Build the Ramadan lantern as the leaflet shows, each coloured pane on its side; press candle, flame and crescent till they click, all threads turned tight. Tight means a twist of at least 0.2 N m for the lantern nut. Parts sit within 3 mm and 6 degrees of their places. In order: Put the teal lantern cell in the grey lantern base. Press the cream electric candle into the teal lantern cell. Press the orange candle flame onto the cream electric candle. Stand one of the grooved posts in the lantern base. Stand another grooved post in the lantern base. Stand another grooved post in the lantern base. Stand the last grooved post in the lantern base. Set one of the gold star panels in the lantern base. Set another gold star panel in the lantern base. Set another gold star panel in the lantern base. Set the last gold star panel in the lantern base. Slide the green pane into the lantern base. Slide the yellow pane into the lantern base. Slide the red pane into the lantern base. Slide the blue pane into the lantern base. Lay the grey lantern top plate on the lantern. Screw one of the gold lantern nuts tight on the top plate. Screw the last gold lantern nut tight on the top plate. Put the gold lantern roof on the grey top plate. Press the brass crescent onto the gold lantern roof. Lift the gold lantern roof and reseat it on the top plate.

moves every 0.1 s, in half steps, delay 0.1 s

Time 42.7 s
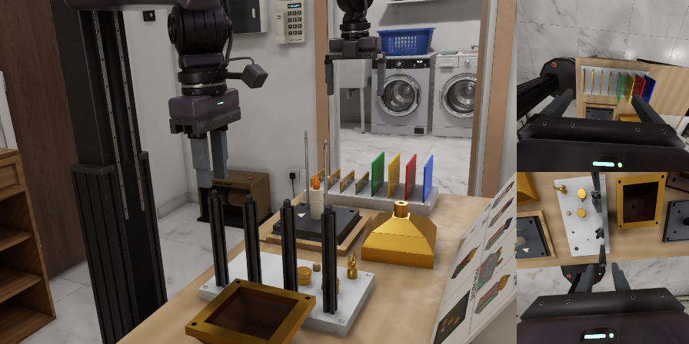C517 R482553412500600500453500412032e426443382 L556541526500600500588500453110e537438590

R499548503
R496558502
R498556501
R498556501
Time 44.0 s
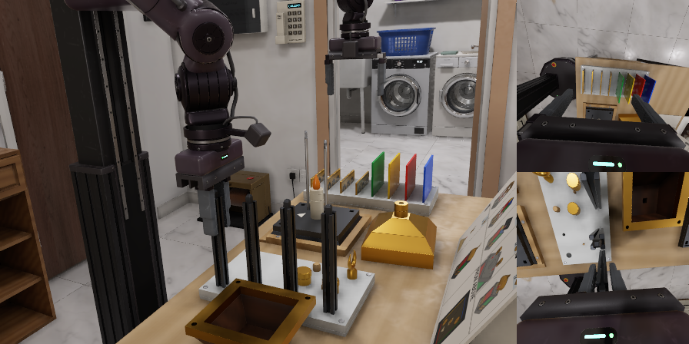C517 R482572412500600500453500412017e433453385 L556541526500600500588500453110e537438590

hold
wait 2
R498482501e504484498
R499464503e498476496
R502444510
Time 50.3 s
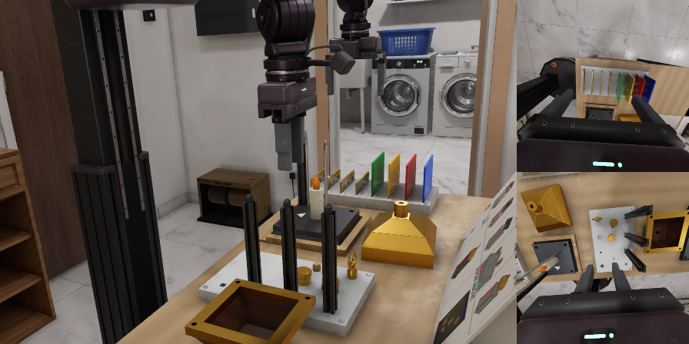C517 R511552419500600500453500412034e454447391 L556541526500600500588500453110e537438590

R486506405
R488506424
R489504448
R494500472
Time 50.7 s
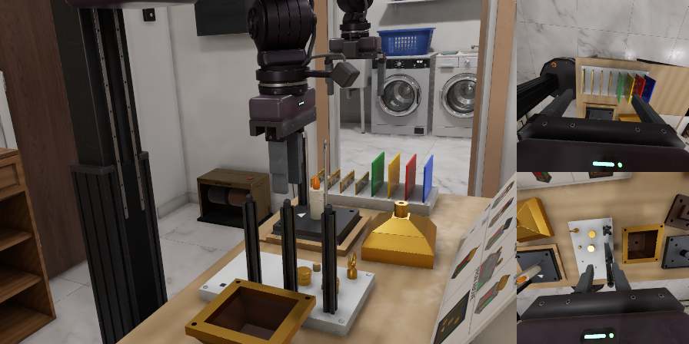C517 R509553400500600500453500412034e446445388 L556541526500600500588500453110e538438589

hold
R498498501
hold
hold
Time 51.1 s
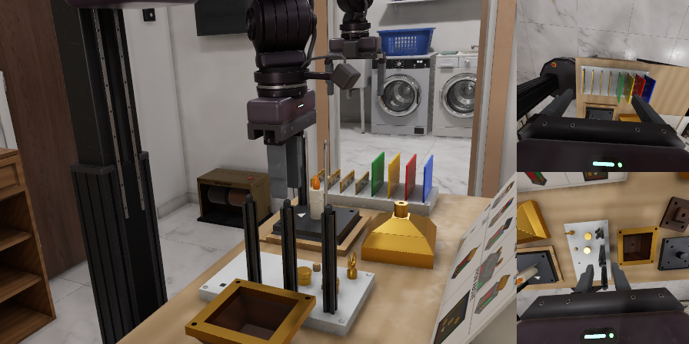C517 R508553398500600500453500412034e445445388 L556541526500600500588500453110e538438589

hold
R496524502
R497548503
R499556503
R500554500
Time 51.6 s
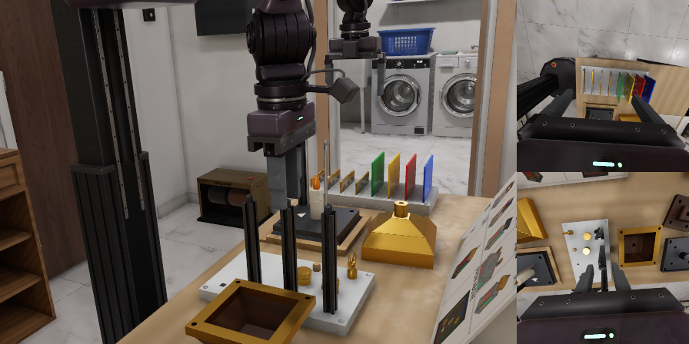C517 R508559398500600500453500412034e447448388 L556541526500600500588500453110e538438589

R498556501
R496552502
R496530502
hold
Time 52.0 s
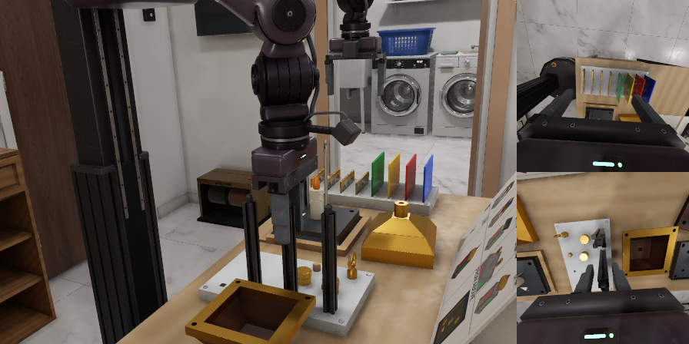C517 R509571398500600500453500412034e450455391 L556541526500600500588500453110e538438589

R498498501
R498498501499500498466
hold
hold
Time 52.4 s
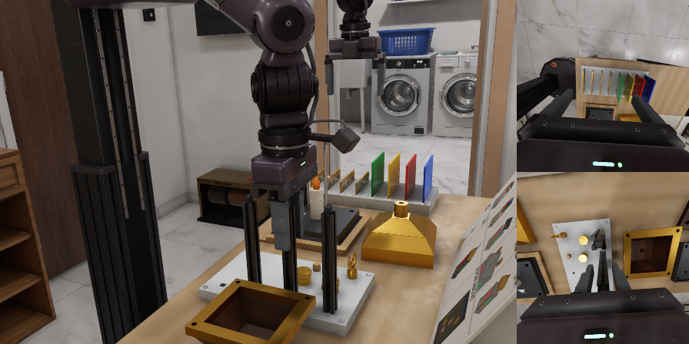C517 R509573398500600500453500412034e450455392 L556541526500600500588500453110e538438589

hold
hold
hold
hold
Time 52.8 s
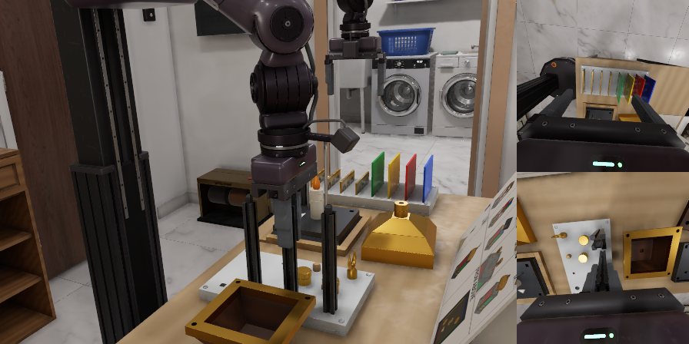C517 R509573398501600500453500412016e450455391 L556541526500600500588500453110e538438589

hold
R496482502
R496464502
R501442508
R507430521e504464494
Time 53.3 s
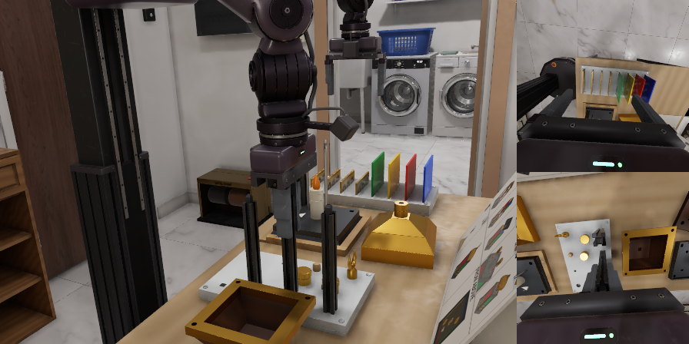C517 R508567398501600500453500412016e449453390 L556541526500600500588500453110e538438589

R518436540
R527450560
R539472577
R544490588
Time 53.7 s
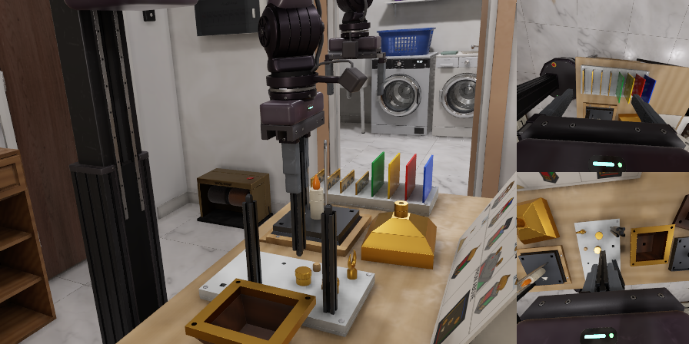C517 R514555408501600500453500412016e451447390 L556541526500600500588500453110e537438590

R546498591
R544498592
R544498592
R544498592e562508560
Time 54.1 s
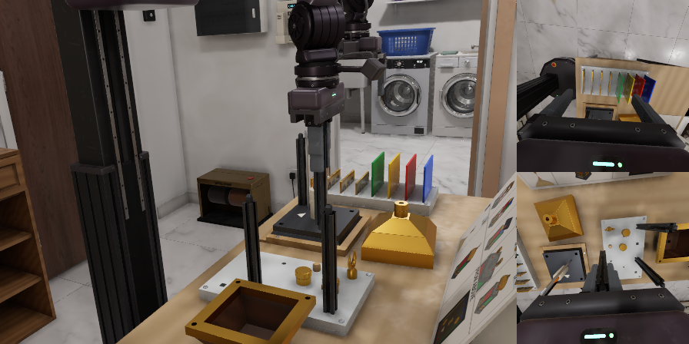C517 R524555428500600500453500412016e464450398 L556541526500600500588500453110e537438590

R544498592
R545496589
R545498589
R545498589
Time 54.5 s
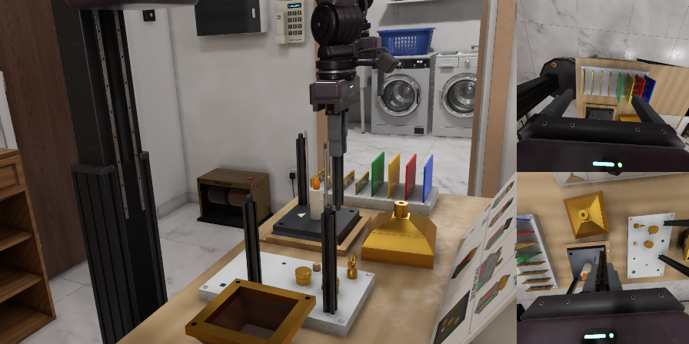C517 R535554449500600500453500412016e476452412 L556541526500600500588500453110e537438590

R538502588
R531506587
R521520574
R510536555
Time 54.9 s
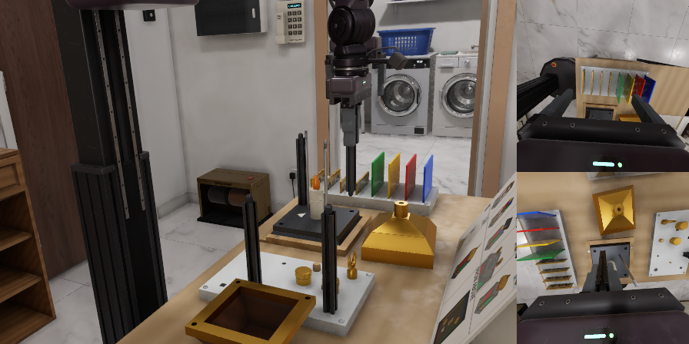C517 R544557470500600500453500412016e487456434 L556541526500600500588500453110e538438589

R502540528
R497534508
R496518500
R497504497
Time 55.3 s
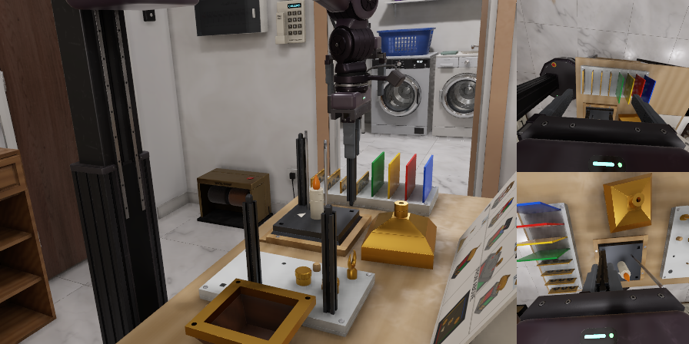C517 R545564474500600500453500412016e488461440 L556541526500600500588500453110e538438589

hold
R496498500
hold
hold
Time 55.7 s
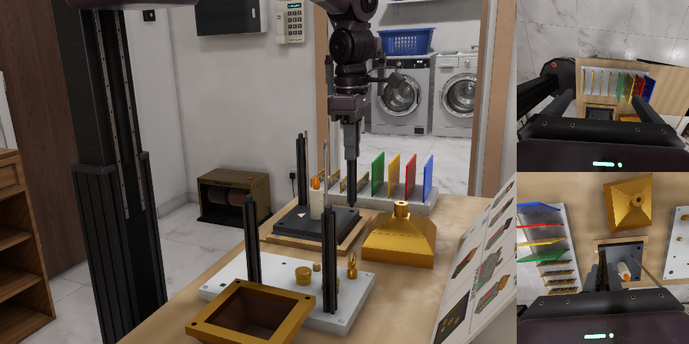C517 R545565474500600500453500412016e488461440 L556541526500600500588500453110e538438589

hold
hold
R495498498
R494498496
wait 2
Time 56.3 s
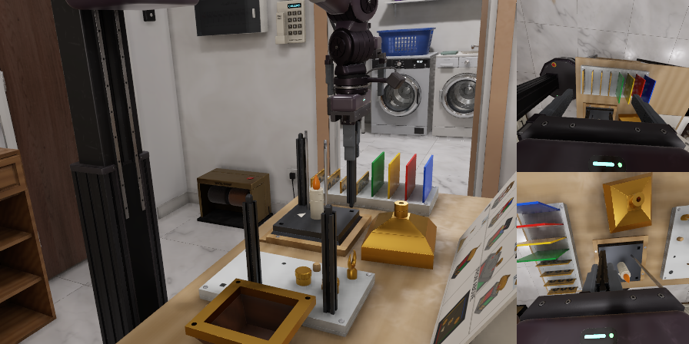C517 R545565474500600500453500412016e487461440 L556541526500600500588500453110e538438589

R496496500
hold
R496502500
R495512498
R496518500
R497518499499500498500
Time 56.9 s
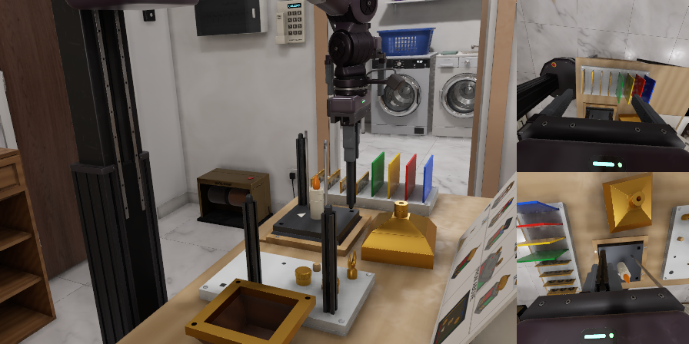C517 R544566474500600500453500412016e487462440 L556541526500600500588500453110e538438589

R497512499
hold
hold
R496498500
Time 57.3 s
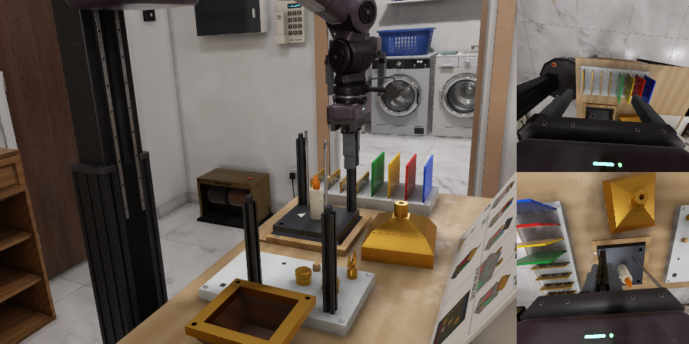C517 R545569474501600499453500412016e487464442 L556541526500600500588500453110e538438589

hold
hold
R496498500500500500512
hold
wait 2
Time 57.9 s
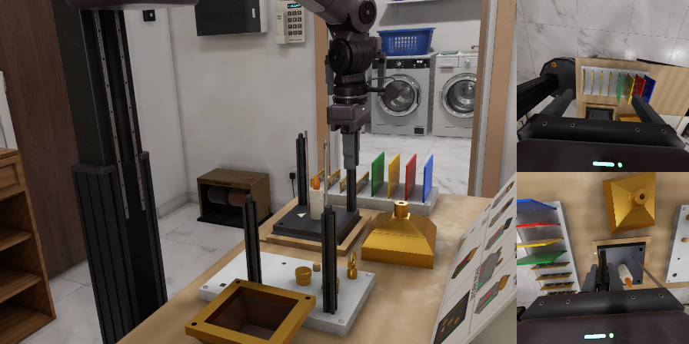C517 R545569474501600499453500412028e487464442 L556541526500600500588500453110e538438589

R497494497
R497478497
R495456498
R494430496
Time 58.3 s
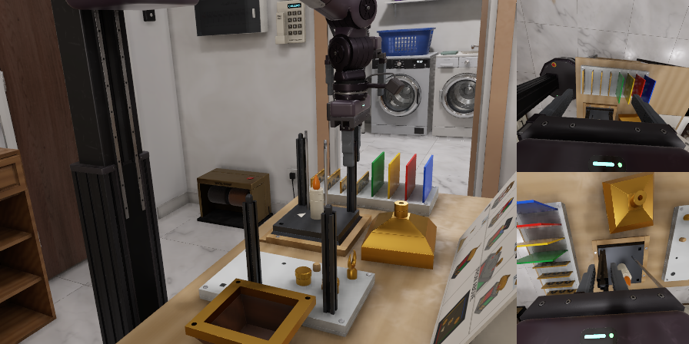C517 R545566474501600499453500412028e487463441 L556541526500600500588500453110e538438589

R491412491
R480416476e496450452
R466438458502500499503e484458435
R449468435
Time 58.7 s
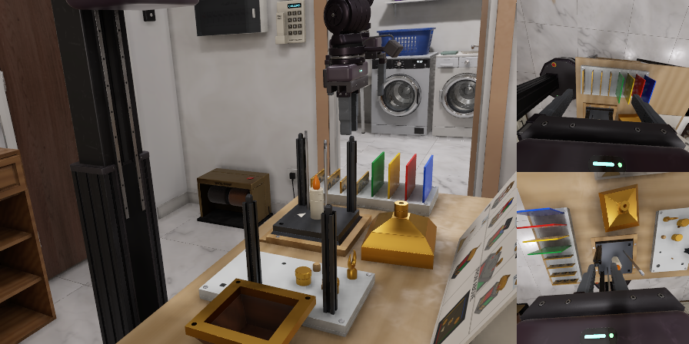C517 R541548469502600500453500412028e485451427 L556541526500600500588500453110e538438589

R439490418501500502500
R433504412
R433508412
R434510413
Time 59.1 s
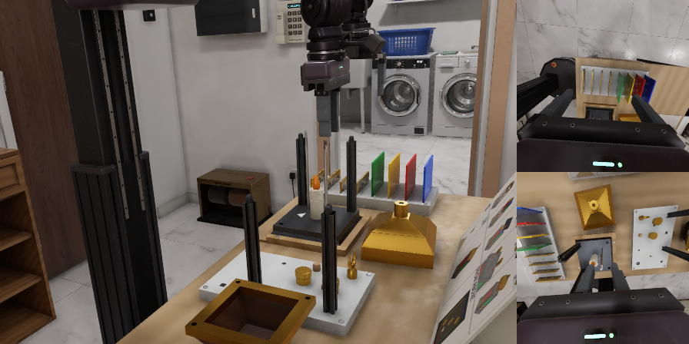C517 R527548450501600500453501412031e473449408 L556541526500600500588500453110e538438589

R433510412
R433510412
R435510411500500500503
R433510412e428488453
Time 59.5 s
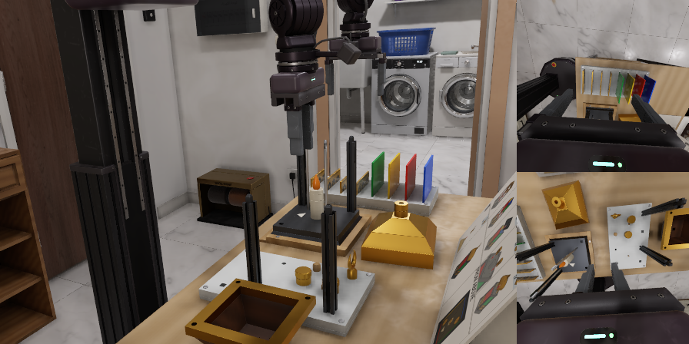C517 R515550433501600500453500412031e461448397 L556541526500600500588500453110e537438590

R433510412501500502500
R434508413
R438508416
R450506433
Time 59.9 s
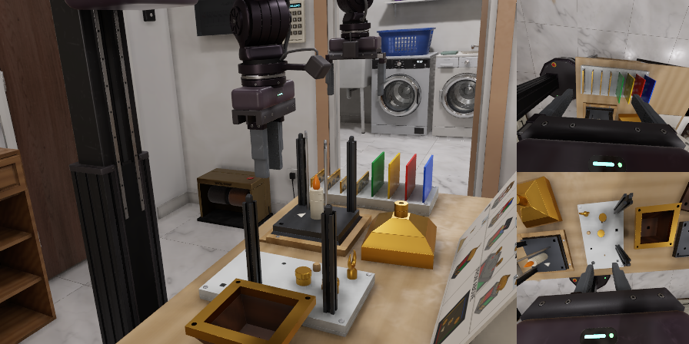C517 R499552411500600500453501412034e440446386 L556541526500600500588500453110e537438590

R465504457
R481502478
R494500492
hold
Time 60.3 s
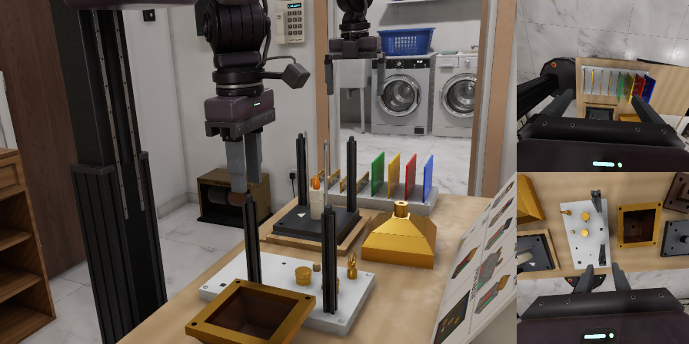C517 R495553405501600500453501412034e434446384 L556541526500600500588500453110e538438589

hold
hold
hold
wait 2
R500500504
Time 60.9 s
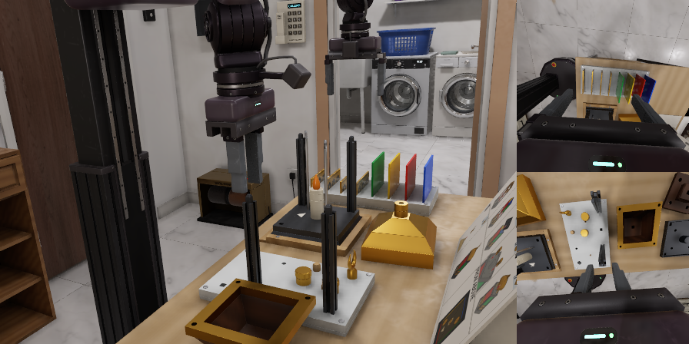C517 R495553405500600500453500412034e434446384 L556541526500600500588500453110e538438589

hold
hold
hold
R496522502
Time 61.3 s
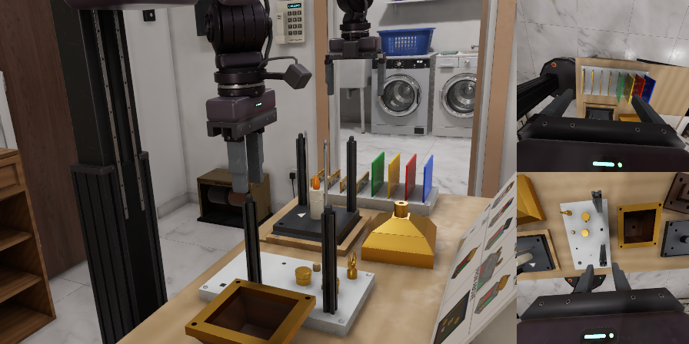C517 R495553405500600500453500412034e435446384 L556541526500600500588500453110e538438589

R496548502
R498558501
R500556500e525526511
R498556501e527524512
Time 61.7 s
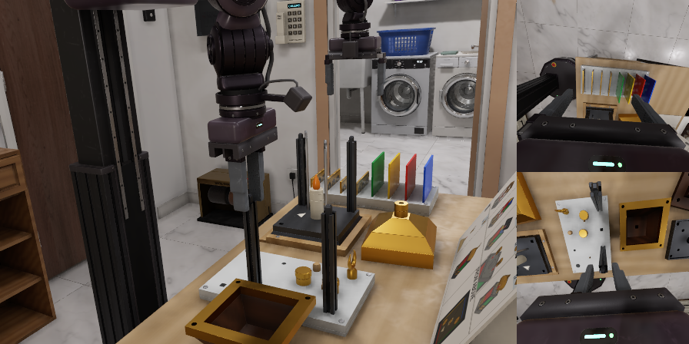C517 R495562405500600500453500412034e437450385 L556541526500600500588500453110e538438589

R498550501
R496530502
R498508501
hold
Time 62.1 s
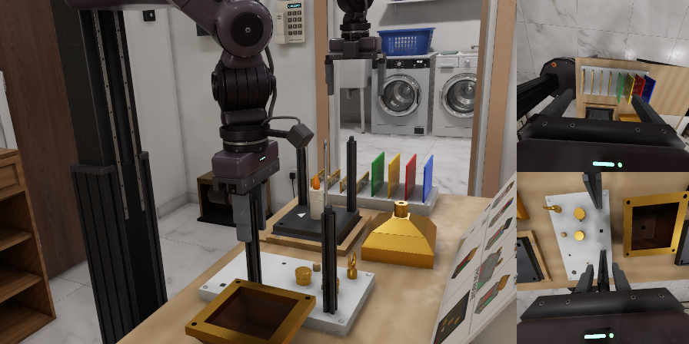C517 R495572405500600500453500412034e441454387 L556541526500600500588500453110e537438590

R498498501500500500466
hold
hold
hold
hold
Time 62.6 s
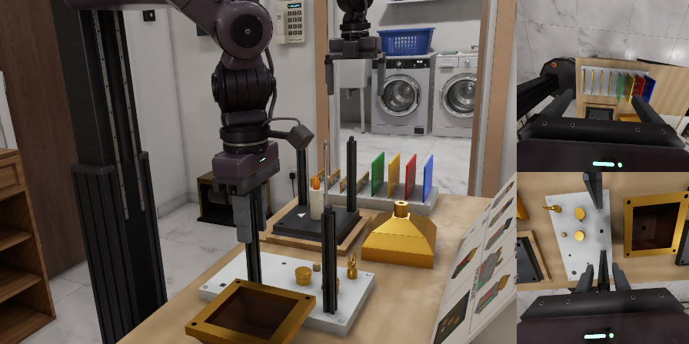C517 R495572405500600500453500412034e441454387 L556541526500600500588500453110e537438590

hold
hold
hold
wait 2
R498484501
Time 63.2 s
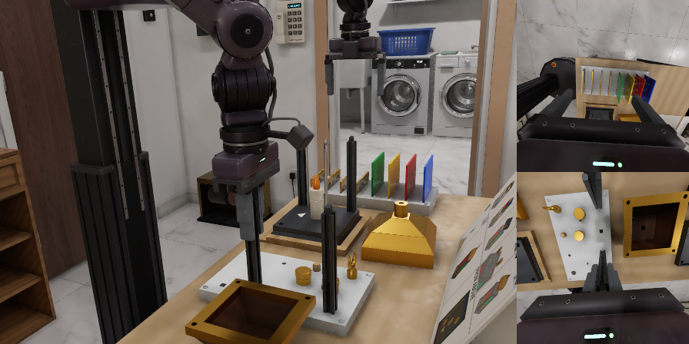C517 R495572405500600500453500412016e441454387 L556541526500600500588500453110e538438590

R497466503
R500444509
R502430519
R506434537
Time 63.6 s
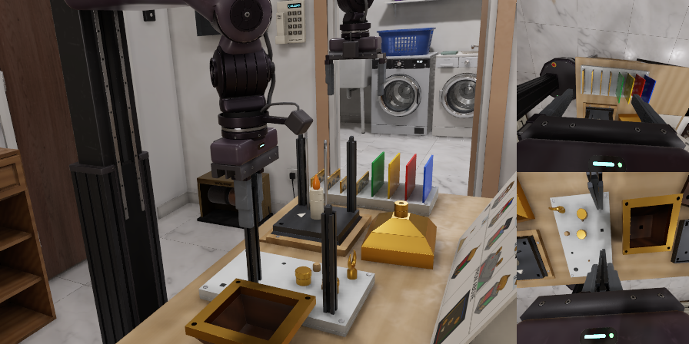C517 R495566406500600500453501412016e439451386 L556541526500600500588500453110e537438590

R509450559
R515472581
R518488593
R520496596e563510526
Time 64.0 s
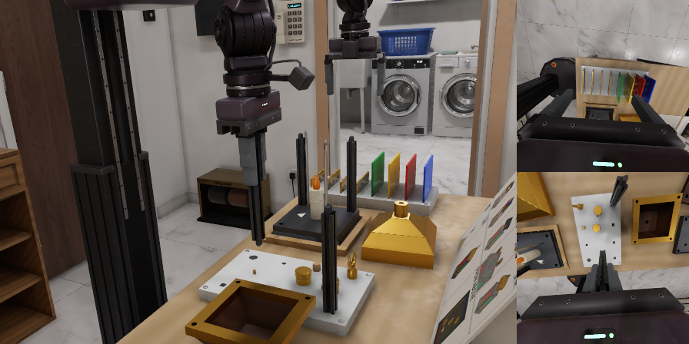C517 R498555418500600500453501412016e442448386 L556541526500600500588500453110e538438590

R518498597e569512535
R517498596e568512539
R517500596
R517502596
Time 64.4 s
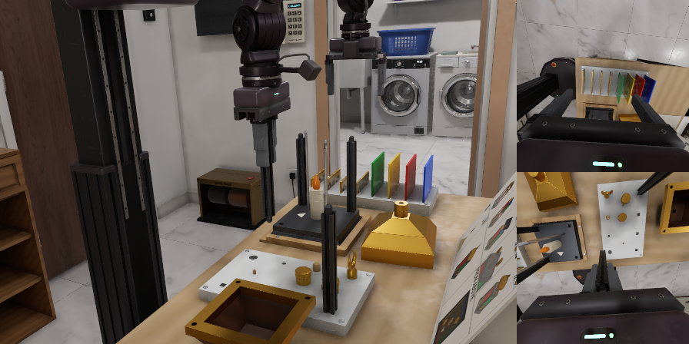C517 R503554439500600500453500412016e456451393 L556541526500600500588500453110e538438589

R517510591
R514524575
R509536553
R504538529
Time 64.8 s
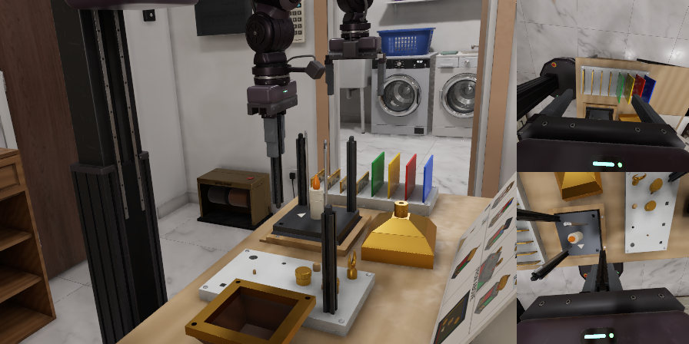C517 R507557459500600500453500412016e468456404 L556541526500600500588500453110e538438589

R499532512
R496518502
R497506499
R497500499
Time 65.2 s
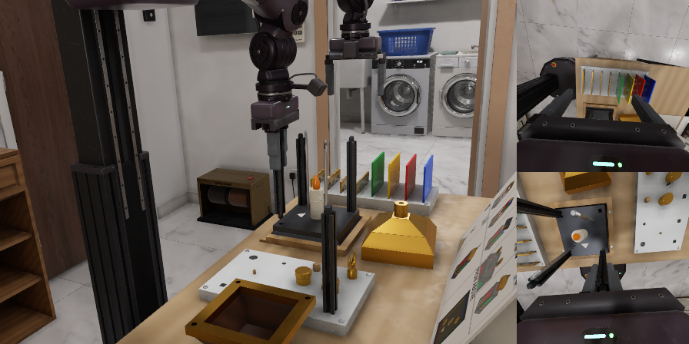C517 R508564463500600500453500412016e471461408 L556541526500600500588500453110e538438589

hold
hold
hold
hold
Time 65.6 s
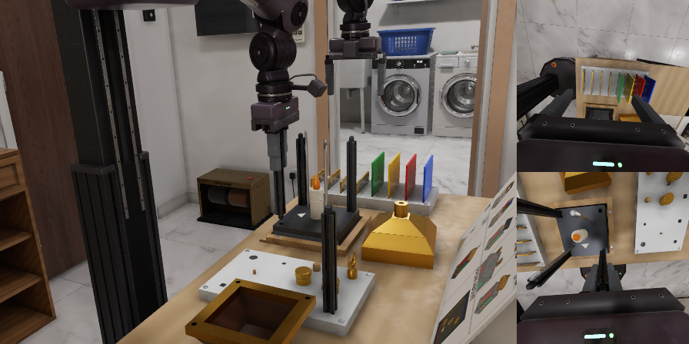C517 R508565463500600500453500412016e471461409 L556541526500600500588500453110e538438589

hold
R497498497
R497498497
R497498497
hold
